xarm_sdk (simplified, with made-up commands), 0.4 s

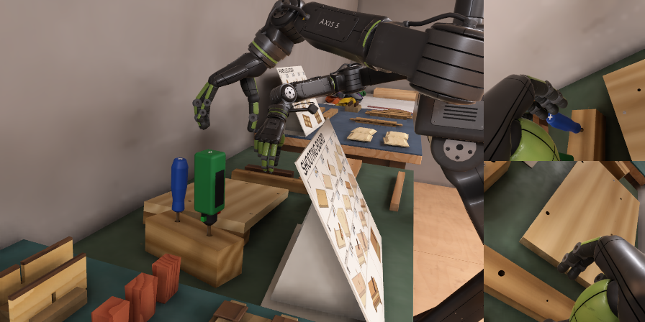R 467 -50 66, 1 -1 -100, 1 100 -1, 57, tips 15 11 124, 24 83 126, 6 82 125, -10 40 66, -21 39 59. L 440 395 261, 0 -1 -100, -98 -20 0, 73, tips 15 -3 124, 21 -91 126, 4 -91 125, -12 -91 122, -28 -93 108. Base. Camera 142 1153 408, 32 -91 -26, -94 -35 7
right.set_servo_cartesian([466.9, -49.7, 66.3, -179.2, 0.6, 179.5])
right.set_gripper_position(502)
right.move_thumb(15.0, 10.8, 124.4)
right.move_index(23.6, 82.6, 125.6)
right.move_middle(6.0, 82.3, 125.1)
right.move_ring(-10.1, 40.3, 66.1)
right.move_little(-21.2, 39.1, 59.3)
left.set_servo_cartesian([439.7, 395.4, 260.8, -180.0, -0.5, -78.3])
left.set_gripper_position(646)
left.move_thumb(15.4, -2.8, 124.2)
left.move_index(20.6, -90.9, 125.6)
left.move_middle(4.1, -90.6, 125.3)
left.move_ring(-12.2, -90.8, 121.8)
left.move_little(-27.7, -93.0, 107.9)
base.move(0.0, 0.0, 0.0)

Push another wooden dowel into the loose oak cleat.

right.set_servo_cartesian([406.8, -29.7, 89.3, -181.4, 1.6, 159.3])
right.set_gripper_position(312)
right.move_thumb(14.9, 22.8, 124.4)
right.move_index(23.6, 70.6, 125.6)
right.move_middle(6.0, 70.3, 125.1)
right.move_ring(-10.1, 40.3, 66.2)
right.move_little(-21.6, 39.2, 59.2)
left.set_servo_cartesian([439.4, 395.4, 261.0, -180.0, -0.5, -78.3])
left.set_gripper_position(647)
left.move_index(20.6, -91.1, 125.5)
left.move_middle(4.1, -90.7, 125.4)
left.move_ring(-12.2, -90.9, 121.8)
left.move_little(-27.6, -92.6, 107.6)
